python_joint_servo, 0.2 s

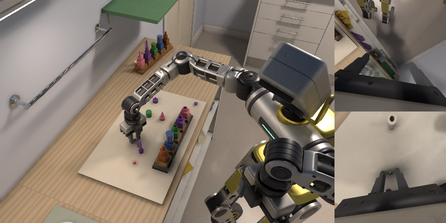R joints 84 61 -103 83 -91 72 89, 469 -386 828, 0 0 -100, -92 -40 0, 29. L joints -13 136 45 106 -40 97 -137, 329 234 1204, 0 0 -100, 0 100 0, 110. Torso joints 395. Base. Camera 640 445 1837, -26 -66 -70, -94 35 1
right.servo_j([1.469, 1.066, -1.800, 1.454, -1.583, 1.251, 1.559])
right.gripper.move(0.029)
left.servo_j([-0.221, 2.374, 0.780, 1.852, -0.694, 1.684, -2.389])
left.gripper.move(0.110)
torso.move(0.395)
base.move(0.000, 0.000, 0.000)

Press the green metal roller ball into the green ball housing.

right.servo_j([1.468, 1.065, -1.800, 1.453, -1.583, 1.250, 1.555])
